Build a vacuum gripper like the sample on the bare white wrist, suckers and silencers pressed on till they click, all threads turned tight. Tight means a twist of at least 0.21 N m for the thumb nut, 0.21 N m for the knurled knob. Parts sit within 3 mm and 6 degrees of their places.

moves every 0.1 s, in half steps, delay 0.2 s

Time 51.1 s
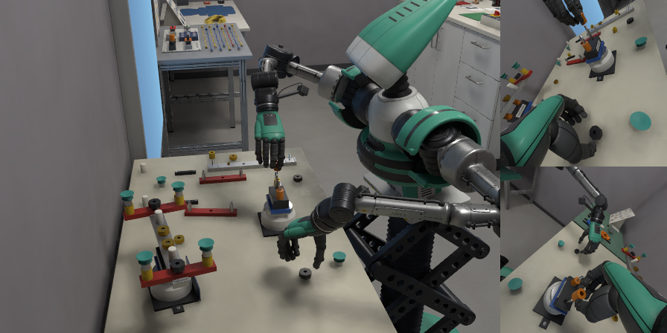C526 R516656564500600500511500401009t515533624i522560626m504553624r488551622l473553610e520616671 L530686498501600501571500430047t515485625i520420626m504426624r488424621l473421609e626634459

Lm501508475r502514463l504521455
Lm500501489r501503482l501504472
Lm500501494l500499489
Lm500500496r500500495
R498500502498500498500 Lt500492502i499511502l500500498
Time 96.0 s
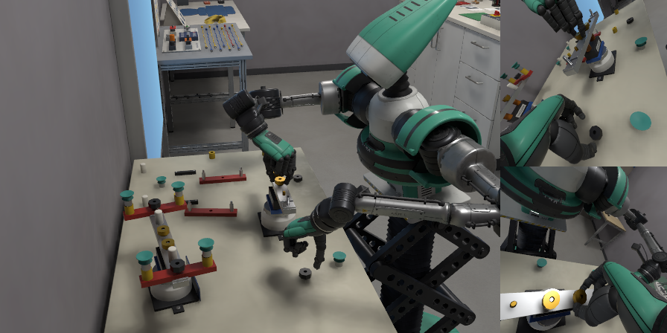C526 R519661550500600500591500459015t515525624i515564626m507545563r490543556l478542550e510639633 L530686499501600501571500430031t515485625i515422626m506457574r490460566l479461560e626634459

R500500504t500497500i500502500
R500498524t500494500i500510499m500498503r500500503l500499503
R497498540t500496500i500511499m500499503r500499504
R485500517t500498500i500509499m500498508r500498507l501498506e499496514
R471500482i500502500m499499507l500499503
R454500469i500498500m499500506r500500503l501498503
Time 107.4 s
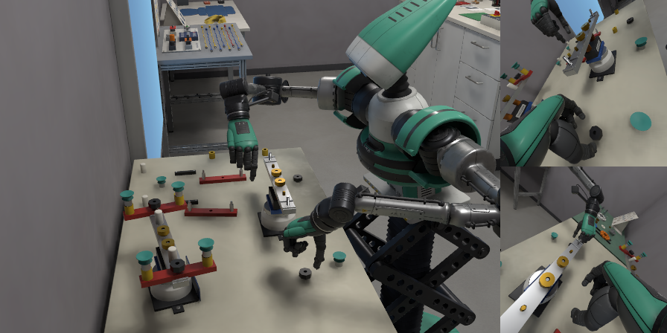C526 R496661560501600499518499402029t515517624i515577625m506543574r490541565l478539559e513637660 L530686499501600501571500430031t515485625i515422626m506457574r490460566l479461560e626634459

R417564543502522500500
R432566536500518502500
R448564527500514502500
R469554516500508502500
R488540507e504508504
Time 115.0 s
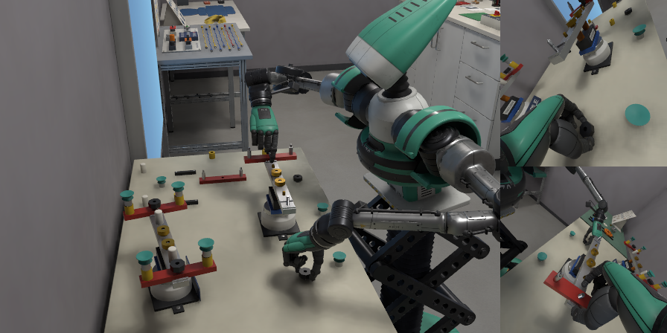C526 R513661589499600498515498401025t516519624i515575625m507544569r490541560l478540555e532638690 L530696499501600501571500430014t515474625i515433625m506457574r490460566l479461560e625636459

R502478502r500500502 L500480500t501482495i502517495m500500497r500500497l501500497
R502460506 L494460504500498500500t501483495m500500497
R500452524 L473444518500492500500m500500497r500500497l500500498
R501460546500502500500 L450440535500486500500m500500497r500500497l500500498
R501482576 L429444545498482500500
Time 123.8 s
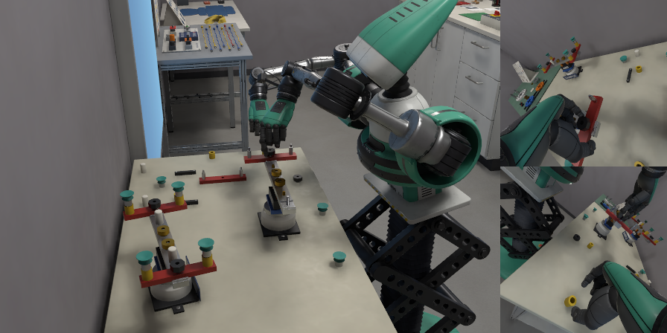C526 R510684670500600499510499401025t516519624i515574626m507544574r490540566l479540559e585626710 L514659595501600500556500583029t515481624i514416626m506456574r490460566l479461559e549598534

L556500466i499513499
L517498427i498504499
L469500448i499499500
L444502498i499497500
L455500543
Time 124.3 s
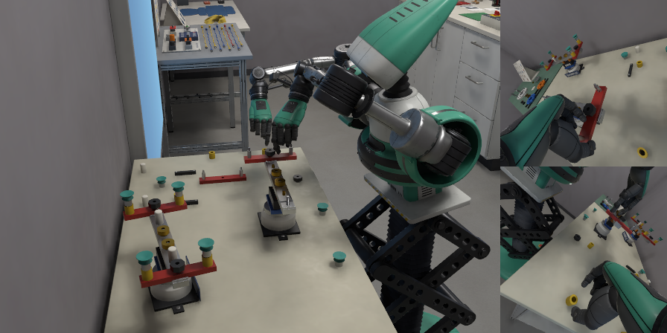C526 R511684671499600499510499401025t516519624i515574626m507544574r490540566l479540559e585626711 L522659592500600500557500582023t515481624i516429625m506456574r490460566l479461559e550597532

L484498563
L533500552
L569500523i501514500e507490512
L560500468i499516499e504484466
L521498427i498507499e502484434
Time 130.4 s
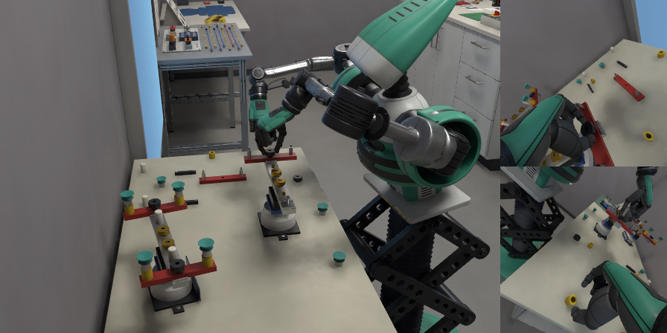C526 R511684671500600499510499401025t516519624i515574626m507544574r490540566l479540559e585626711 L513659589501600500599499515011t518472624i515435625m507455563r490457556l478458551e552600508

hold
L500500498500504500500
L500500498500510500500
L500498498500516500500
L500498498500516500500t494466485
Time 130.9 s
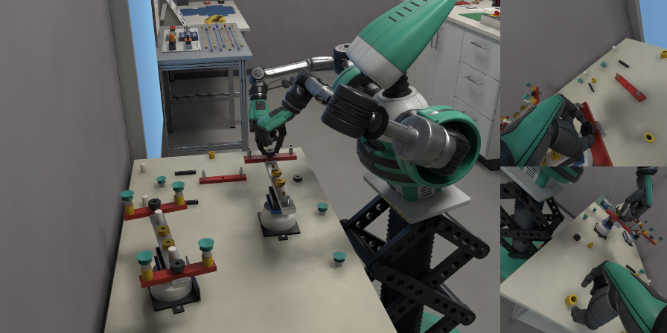C526 R510685671500600499510499401025t516519624i515574626m507544574r490540566l479540559e585626711 L513659589501600500599499514011t517472624i515435625m507455563r490457556l478458551e552600508

L500500498500498500500
hold
hold
hold
hold
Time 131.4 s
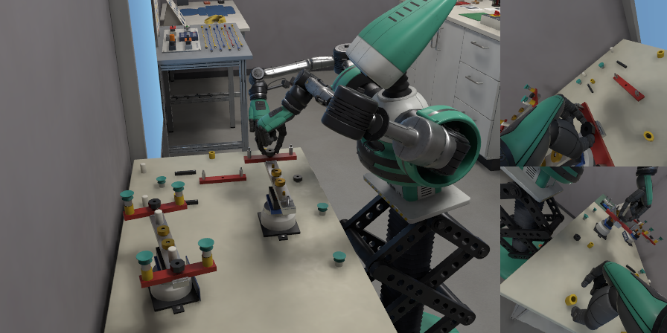C526 R510685671500600499510499401025t516519624i515574626m507544574r490540566l479540559e585626711 L513659589501600500599499512011t517472624i515435625m507455563r490457556l478458551e552601508

R500518498t500503500i500496500 L500498498t497475491i505528488
R498536498t500505500i500494500 Lt497491498i502510498
R498542498i500494500 Lt500501500i499500500
R500538498t500504500i500494499 L500498500t499501500i499499500
R502526500t500503500i500494499 Lt499501500i500498500
R500514500t499504500i500495500 Lt498501500i500498500
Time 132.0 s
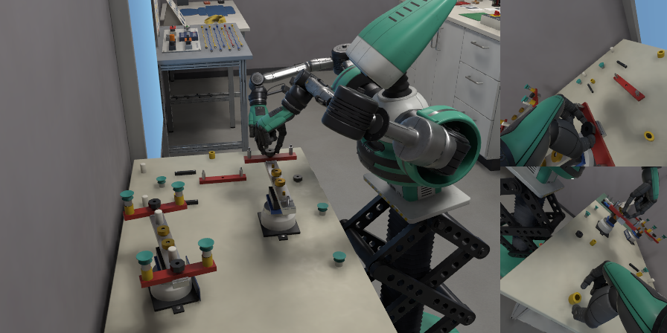C526 R510690670500600499510499401019t516523624i515569626m507544574r490540566l479540559e584627711 L513659589501600500599499511013t518473625i515434626m507455563r490457556l478458551e552601507

Rt499504500 Lt498505499i500495499m500500502r500501501l500501501
Rt500504500i500496500 Lt497510499i500491499m500501505r500501504
Rt500504500i500495500 Lt498508500i500493500m500500506l500501504
Rt500504500i500495500 Lt499503500m499500506r500501507l501501503
Rt501505498i501495498 Lm499500506l501501506
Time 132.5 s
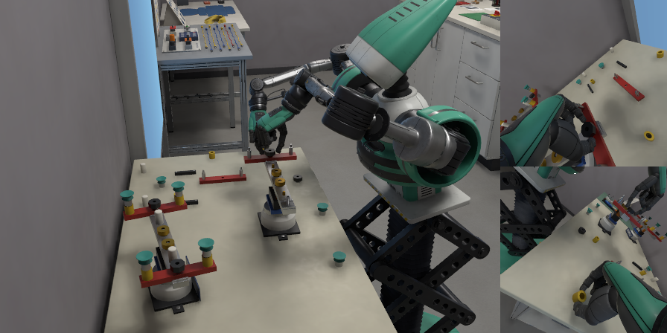C526 R510694670500600499510499401010t515528624i516563626m507544574r490540566l479540559e583627711 L513659589501600500599499511022t517479624i515428625m507456565r490458558l478459551e552601507

Rt501512497i502489496m500500497r500500497l500500498 Lr500501505
R500496500t502517494i503484493 L500498498m500500502r500500502l500501504
R502478498500498500500i502485494m500500497r500500497l501500497 L503486486m500500501r500500501l500500502
R503458490t502517495i503484494m500500497r500500497 L506476468500504500500
R506440466502494500500i503485495m500500497l501501498 L512474439500508500500
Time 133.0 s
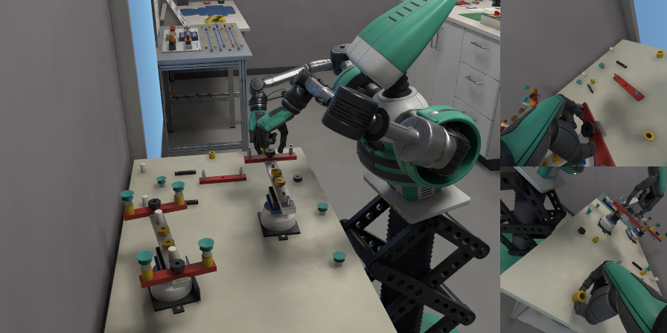C526 R510694670500600499510499401007t515530624i516560625m507544572r490540564l479540558e583627711 L513659589501600500599499511027t516482624i515424625m506456573r490460565l479461558e552601507

R510430441502490500500m500500497r500500497l500500498 L516480411500512500500m500500501e546506405
R513428419500484500500 L519488391500514500500e561518388
R514432409498482500500m500500497r500501497l500500498 L520492385500514500500e574528387
R516440405498482500500 L520494385500514500500e585538389
R516444403500482500500t504515496i502484494m500500497r500501498l500501498 L519496387500516498500e597542400
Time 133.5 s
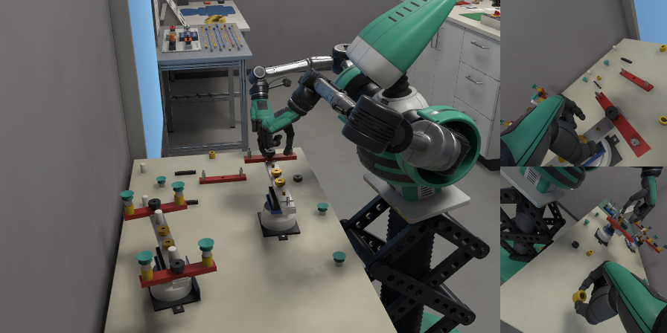C526 R513679660499600500517500402006t514531624i517560625m507544568r490540560l479540555e583626711 L517654572500600500600500503027t516482624i515424625m506456574r490459566l478461559e562602489

R516444401500482498500 L519500395498514498500e594548416
R517446399498482498500 L514504407498512500500e588546434
R517448399498482500500t503516495i501484494m500501498r500501499l500501499 L510512435500508500500
R517448399498482500500 L504518464500504498500
R516448401498480500500 L503516486
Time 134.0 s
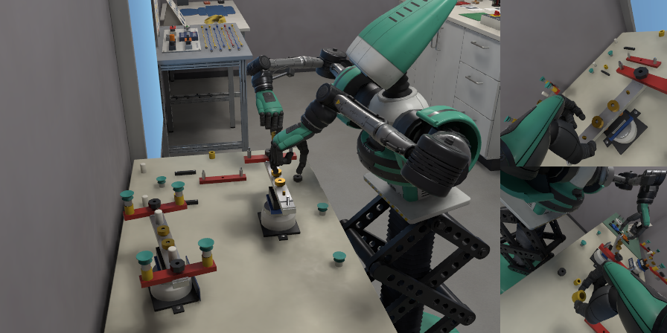C526 R518664634500600500533500406006t515531624i517560625m507544564r490541557l478541552e569630709 L523653544500600501600500490027t516482624i515424625m506456574r490459566l478461559e587614466

R516450401498480500500r499501499l500500499
R517452399498482500500e388506441
R517456399500482500500e392498431
R516464407500484500500e406494428
R515478423498486500500e430494435
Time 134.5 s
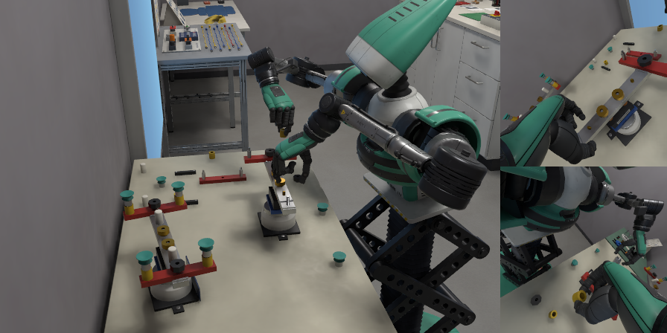C526 R524651608500600499549500413007t515531624i516560625m507545562r490542556l478542551e541634698 L524656540501600501599499488027t516482624i515424625m506456574r490459566l478461559e592617463

R509500448498490500500
R506516474498494500500
R503514492
hold
R500500500
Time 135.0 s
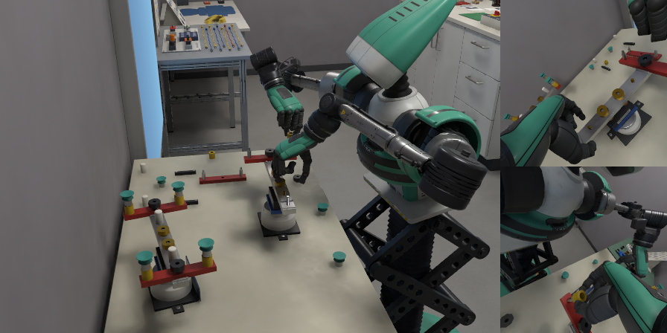C526 R528647591500600500559500419007t515531624i516560625m507545562r490542556l478542551e526633684 L524656539501600501599499488027t516482624i515424625m506456574r490459566l478461559e592617463

hold
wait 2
R500502500
R500506500
R500510500
R500512500
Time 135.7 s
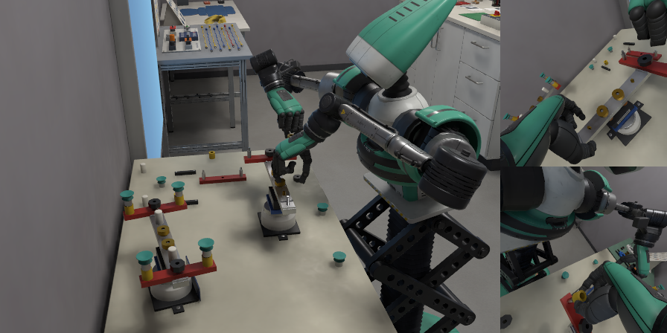C526 R528648591500600499559499419007t515531624i516560625m507545562r490542556l478542551e526634684 L524656540501600501599499488027t516482624i515424625m506456574r490459566l478461559e592617463

R500512500
R500510500
R500510500
R500510500
R500512500
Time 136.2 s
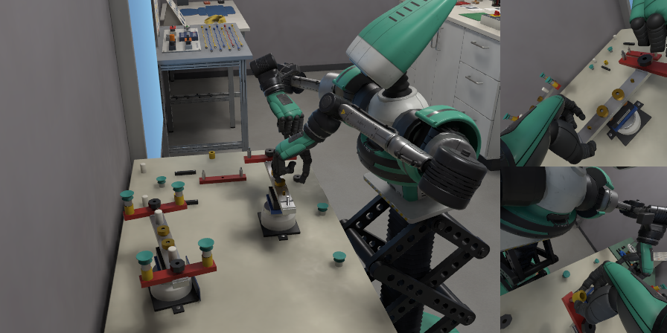C526 R528651591500600499559499419007t515531624i516560625m507545562r490542556l478542551e527635684 L524656540501600501599499488027t516482624i515424625m506456574r490459566l478461559e592617463

R500512500
R502510500
R502510500
R500510500
R500512500
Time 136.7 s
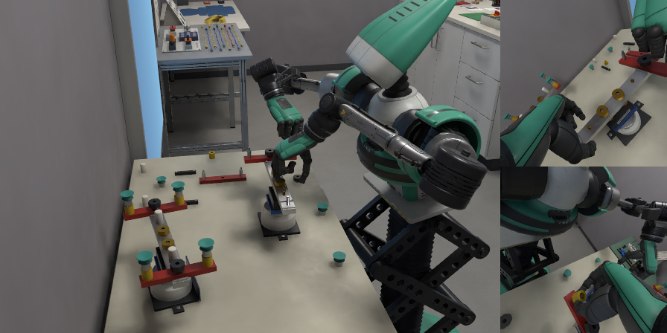C526 R528654591500600499559499419007t515531624i516560625m507545562r490542556l478542551e527636685 L524656540501600501599499488027t516482624i515424625m506456574r490459566l478461559e592617463

R500512500
R500510500t504516495r500501500
R500508500
hold
hold
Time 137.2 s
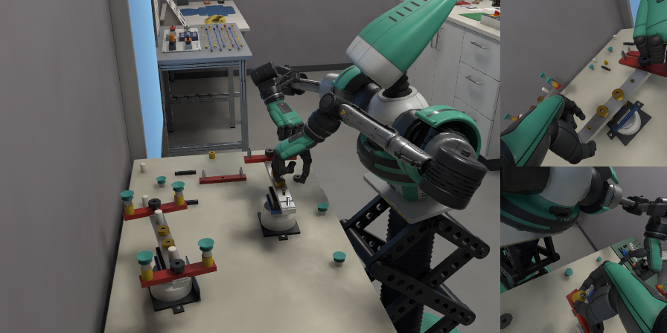C526 R528657591500600499559499419007t515531624i516560625m507545562r490543556l478542551e528637686 L524656540501600501599499488027t516482624i515424625m506456574r490459566l478461559e592617463

Rt502512496i502488496
R502500500t501504499i501496499
Rt500499500i500501500
Rt500499500
R500500500t500499500i499502500
R500496500t500498500i499502500
R498478500t500495500i499507500m500500502r500499501l500499501
R494460504500502500500t500489500i500512500r500500503 L500496502
R479450513502508500500t500488500i500514500m500500505r500498506l501498505 L499484508
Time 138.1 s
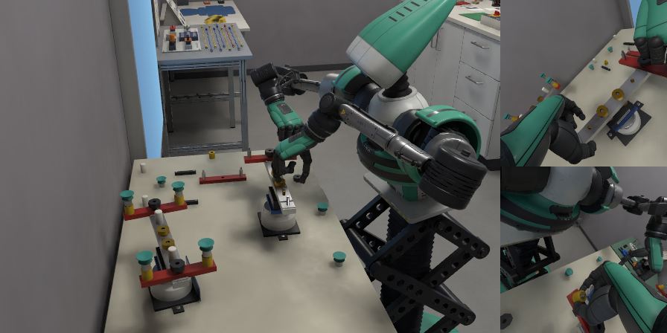C526 R528658591500600499559499419011t515528624i515563625m507545562r490543556l478542551e528637686 L524656540501600501599499488027t516482624i515424625m506456574r490459566l478461559e592617463

R459454521500516500500t500492500m500498508r500499503l501499504e506480506 L501472522
R432472536500528500500m499498508r500497504e517486517 L499468550
R413492546500536500500m499500506r500498504l501499503e523494522 L499470578
R402508552500538500500e523502522 L498474598
R400516552500538500500l501499503e521504519 L499480608500498500500
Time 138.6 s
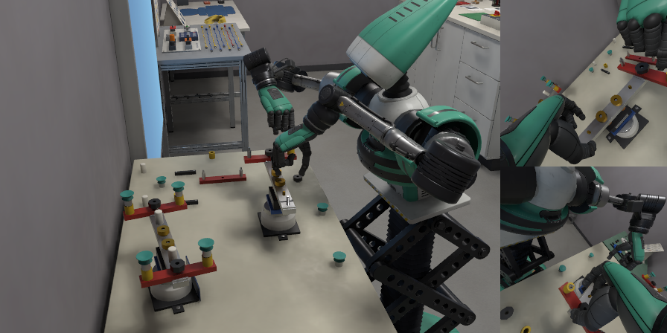C526 R519647595500600499549499413030t515516624i515578625m507543571r490541561l478540555e529634687 L523651544501600501599499488027t516482624i515424625m506456574r490459566l478461559e587613466

R400522552500540500500m500500501r500501501 L501484610
R400524552502540502500r500501501 L501488608500498502500
R401526550502540502500r500501501l500501501 L501492608e442462596
R401526550500540502500 L499496610e451464601
R401530550500540502500 L499502610e457474603
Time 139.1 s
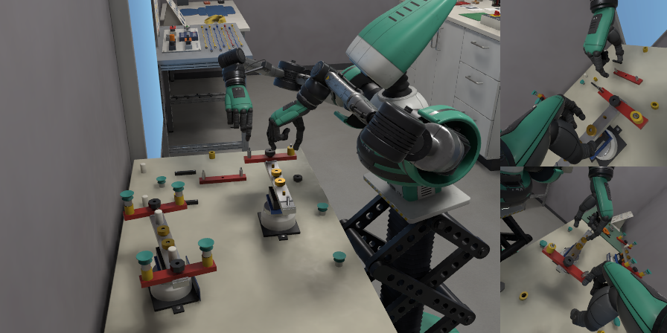C526 R493652607501600499516499401031t515515624i515578625m506544574r490540565l479538559e533635691 L522647571501600500599499490027t516482624i515424625m506456574r490459566l478461559e567601485

R402530552502538502500 L499510608502498500500e463482604
R403532550502538502500 L499524604
R403532548500538502500 L500540596
R403534548500540502500 L499566578
R405536546502538502500 L498584558
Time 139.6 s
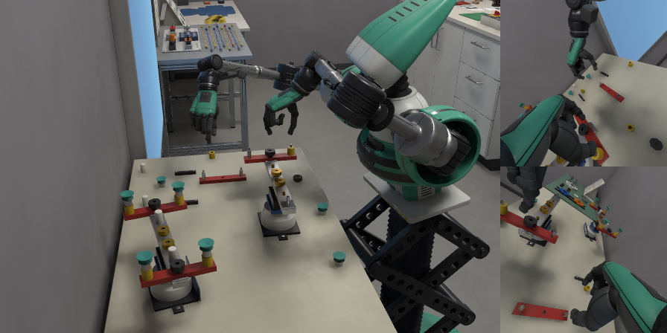C526 R466659619501600499481500402031t515515624i515578625m506544574r490540566l479539559e532636690 L520648600501600499600499491027t516482624i515424625m506456574r490459566l478461559e554594512

R415540541502534502500 L498600536e465560542
R428540531502528502500e483504481 L497604518e456586523
R453538521502518502500e491502489 L500598506500498500500e461600510
R477532509502510504500 L500584500e470596502
R494522502 L500564498e480580499
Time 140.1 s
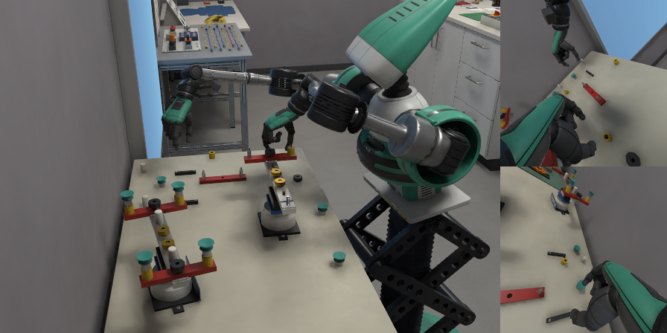C526 R443669629501600499451500413031t515515624i515578625m506544574r490540566l479539559e527638684 L519671614501600499600499491027t516482624i515424625m506456574r490459566l478461559e545607526

R500506500500500502500 L500542500502500502500e488558493
L502522500e494534498
L500508498
hold
hold
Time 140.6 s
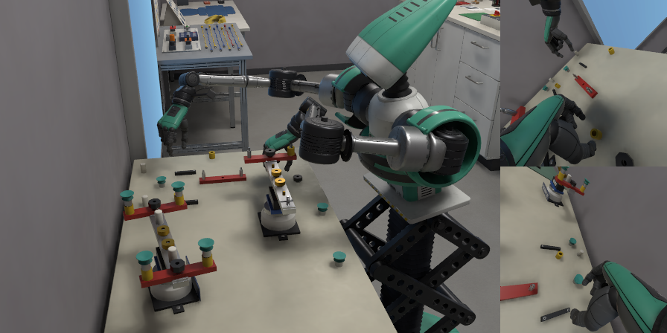C526 R440674630500600500448500415031t515515624i515578625m506544574r490540566l479539559e526639684 L519685614501600500600499492027t516482624i515424625m506456574r490459566l478461559e540625526

L500518500t499498500i500503500e498524500
L500536498498500500500t499495500i500505500e496548500
L500544498i500505500e496558500
L500542498t500496500i500505500e498556498
L500528498t500497500i500505500e500544498
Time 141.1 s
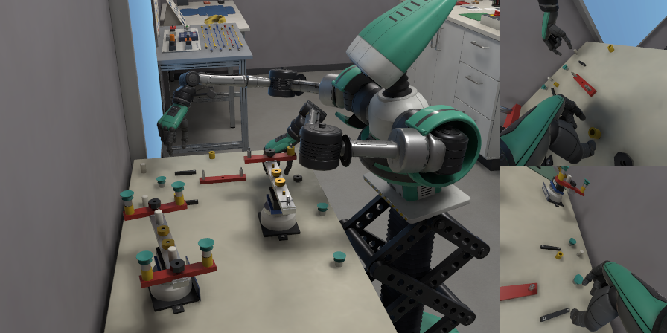C526 R440673630500600500448499415031t515515624i515578625m506544574r490540566l479539559e527639684 L519689614501600500600499492024t515480624i515426625m506456574r490459566l478461559e540630526

L500514500t500497500i500505500e502530498
Lt500497500i500505500
Lt500497500i500505500
Lt500497500i500505500
Lt500497500i500505500
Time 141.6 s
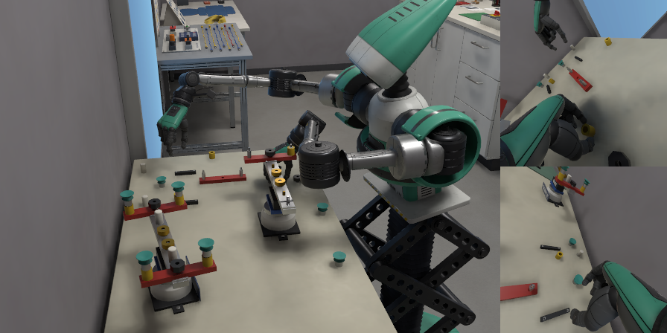C526 R440673630500600500448499415031t515515624i515578625m506544574r490540566l479539559e526639684 L519695614501600499600499491015t515475624i515434626m506456574r490459566l478461559e540640526

Lt500496500i500506500
Lt500496500i501506500
Lt500497499i501504498
Lt501491497i502510496m500500497r500500498l501500498
L500498500t502484495i502515494r500500497
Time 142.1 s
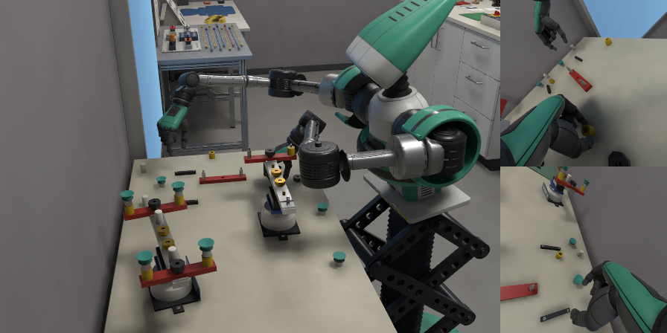C526 R440674630500600500448500415031t515515624i515578625m506544574r490540566l479539559e526639684 L519695614500600499600499492009t515472624i515440626m506456574r490459566l478461559e540639526

L502482500t502483495i502515494m500500497l501500497e500508498
L502460498m500500497r500500497
L500434498500498500500m500500497r500500497l500500498
R498498498 L498414498t502483495m500500497l500500498e498448500
R491500489500498500500 L494402494500494500500m500500497r500500497l500500498e502412498
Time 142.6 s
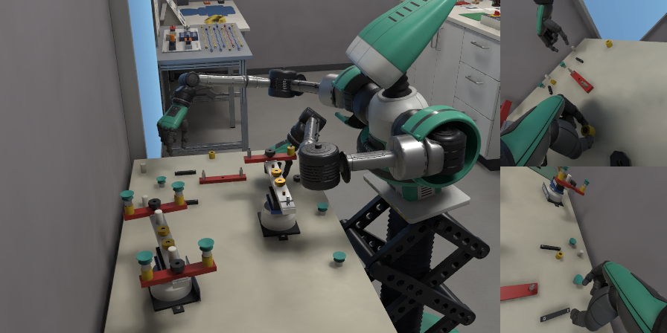C526 R440674630500600500448500415031t515515624i515578625m506544574r490540566l479539559e526639684 L519692614501600499600499492007t515471624i516442625m506456571r490460562l479461556e540640526

R481504479500494500500 L489398485500488500500e510386495
R468514464500490500500 L478400474500478500500t503483495m500500497r500499497l500499498e521380491
R459528453500488500500 L468410464500472500500e531388490
R455530451500488500500 L461424457500466500500m500500497l500499498e533404490
R459530455500490502500 L461438455500464498500m500500497r500499499e527434492
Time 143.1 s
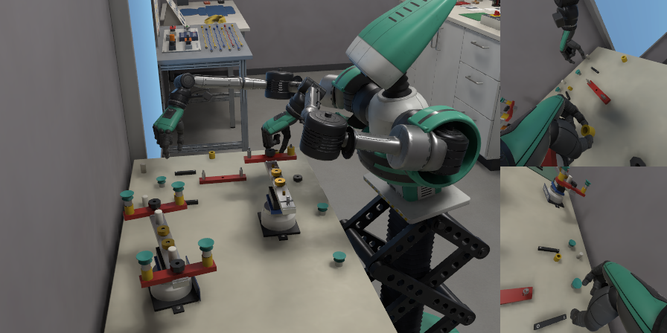C526 R436675626500600499451499413031t515515624i515578625m506544574r490540566l479539559e522639679 L517668610500600499600500501007t514471624i516442625m506456567r490460559l479460553e542618525

R472530468500492502500 L461450455500462498500e517466491
R481520481500494502500 L459454455500462500500e510478499
R493512491 L459462455498464500500r499499499l500499499e508484499
R498502498 L461466455498464502500
L465476460498468500500
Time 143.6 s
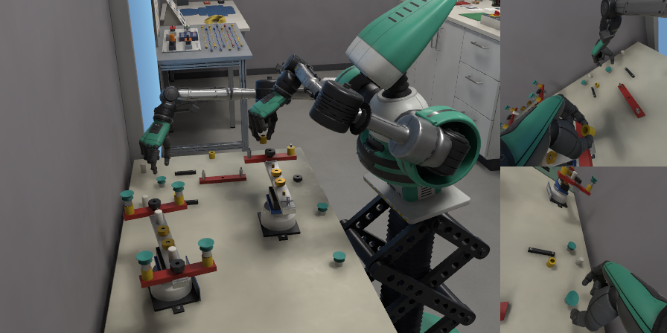C526 R428682616500600499459499409031t515515624i515578625m506544574r490540566l479539559e515641663 L506652598501600500594499533007t515471624i516442625m506456563r490458557l478459552e547602522

L470486466500472500500
L479504479500482500500
L489518487498490502500
L496516496
hold
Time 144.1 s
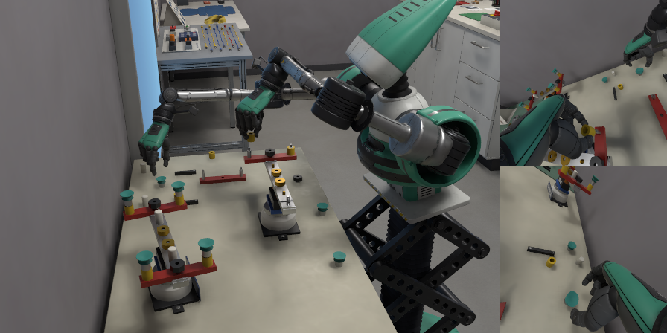C526 R428683615500600499459499409031t515515624i515578625m506544574r490540566l479539559e514641663 L498647589501600500583499557007t515471624i516442625m506456563r490457556l478458551e548601522

L502500500500500500500
hold
hold
L498504500
L498508498
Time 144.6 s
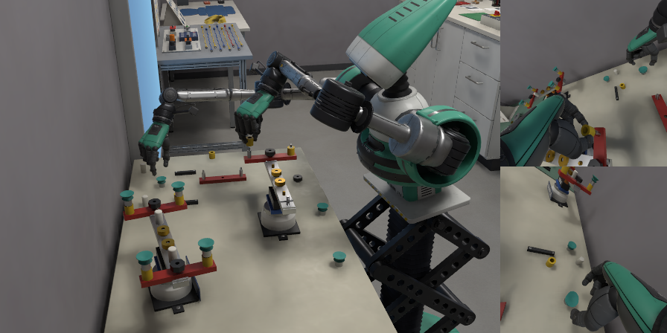C526 R428683615500600499459499409031t515515624i515578625m506544574r490540566l479539559e514641663 L498649588501600499582500558007t515471624i516442625m506456563r490457556l478458551e548602522

L498510498
L500510500
L500510500t504483495i502514495m500499500
L502512500
L500512500
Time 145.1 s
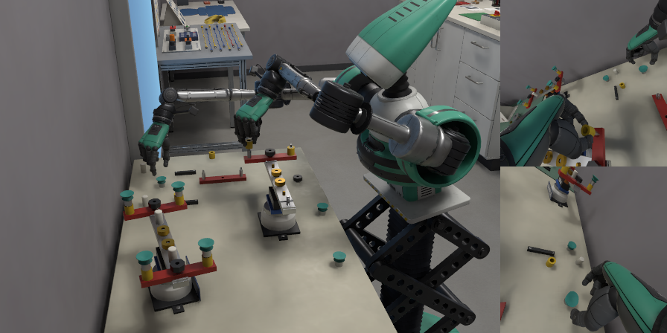C526 R428683615500600499459499409031t515515624i515578625m506544574r490540566l479539559e514641663 L497652588501600499582500558007t515471624i516442625m506455563r490457556l478458551e547602522

L500510500
L500510500
L500510500
L500512500
L500512500
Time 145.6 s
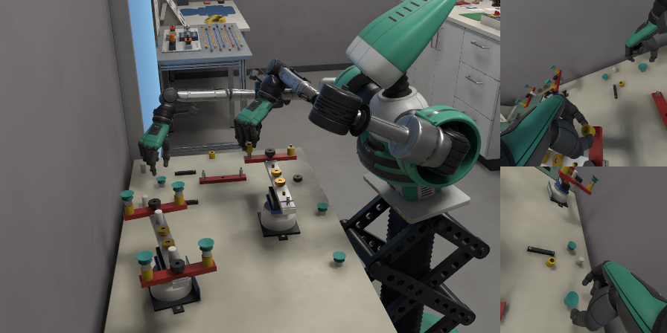C526 R428683615500600499459499409031t515515624i515578625m506544574r490540566l479539559e514641663 L497655588501600499582500558007t516470624i516441625m506455563r490457556l478458551e547604522

L502512500
L502510500
L500510500
L500510500
L500508500
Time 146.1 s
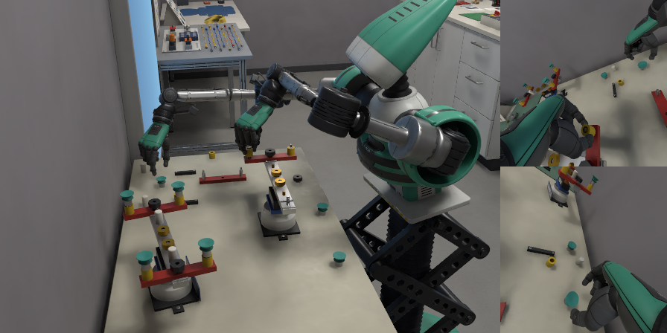C526 R428683615500600499459499409031t515515624i515578625m506544574r490540566l479539559e514641663 L498658588501600499582500558007t516470624i516441625m506455563r490457556l478458551e546605522

hold
hold
R500518500t500504500i500496500 Lt501489497i501510497
R500536500t500505500i500495500 L500498500t500498499i500502499
R500546500502500500500i500495500 Lt500501500i500499500
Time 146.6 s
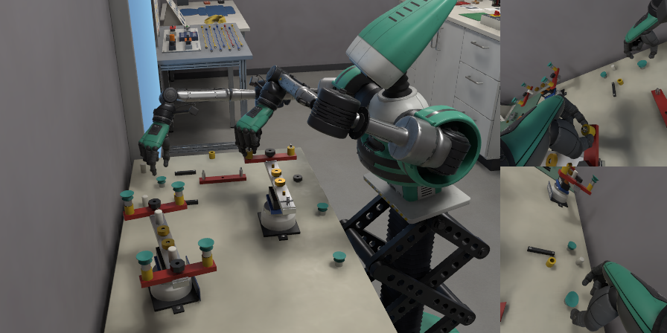C526 R428683615499600499459499409031t515515624i515578625m506544574r490540566l479539559e514641663 L497659588501600499582500558007t516470624i516441625m506455563r490457556l478458551e546606522

R500540500t500504500i500495500 Lt500501500i500499500
R500526498t500504500i500495500 Lt501502500i500498500
R500512498i500495500 Lt501502500i500498500
Rt500504500i500495500 Lt500507500i499491500m500500502r500501502l500501501
Rt500504500i500495500 Li499491500m500502507r501503503l501503503
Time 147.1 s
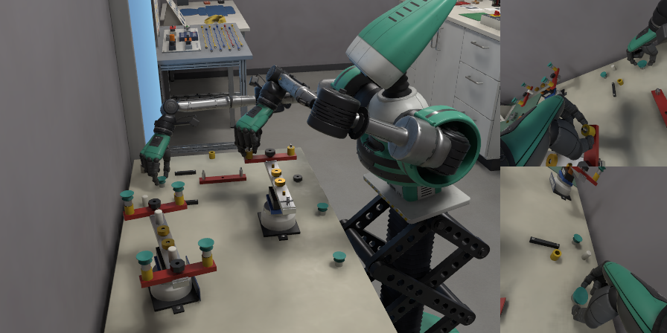C526 R427692615499600500459500409020t516522624i515571625m506544574r490540566l479539559e515645662 L497659588501600499582500558012t516473624i516438625m506455563r490457556l478458551e546606522

Ri500495500 Lt499503500i500493500m500501504r500502506l500501504
Rt500504500i500495500 Li500497500m500501506r500501504l501501503
Rt499504500i500495500 Lm500500505r500500503l500499504
Rt500505499i501494498 Li500499500m500500505r500500502l501501504
Rt501518495i503481493m500500497r500500498l500500498 Lr500500502l501501504
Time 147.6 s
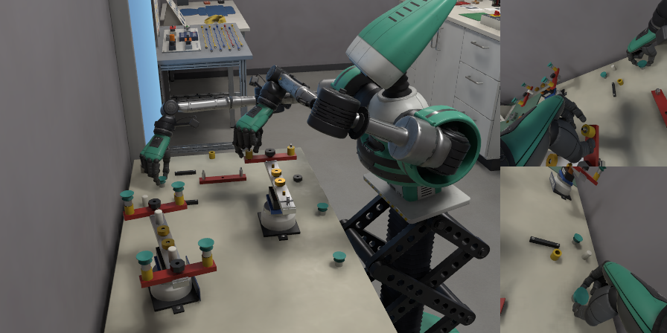C526 R427693615499600500459500409013t516526624i515565626m506544574r490540566l479539559e515645662 L497659588501600499582500558021t515478624i515429625m506456570r490460562l478460555e546606522

Rt503530488i505471486r500500497 Lm500500502r500500502
R502496500t504534486i506469485m500500497r500500497l501500497 L502496500t500503501i500497500r500500502l500500501
R502480500i506469485m500500497r500500497 L502478500500502500500t500507501i500494500r500500502e506486500
R508460497500498500500m500500497r500500497l501501498 L506460498500508500500e510478493
R527440488500494500500i506469485m500500497r500500497l501501498 L521454491502526500500e515480461
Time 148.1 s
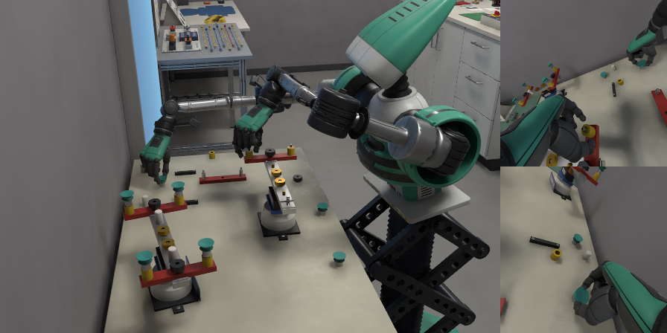C526 R428692615499600500459500409009t515529624i515562625m506544571r490540563l479539557e515645662 L498658588501600499582500558023t515480624i515426625m506456574r490460565l479461559e546606522

R548432477500490500500m500500497r500500497l500500498 L537460484502548500500e518486433
R566430468500486500500m500500497l500500498 L547474479500564500500
R579434463498484500500m500500497r500501497l500500498 L554490477500572500500
R585438461498482498500 L556500478500574500500
R587442462498480498500m500500497r500501498l500501498 L556506478500574500500
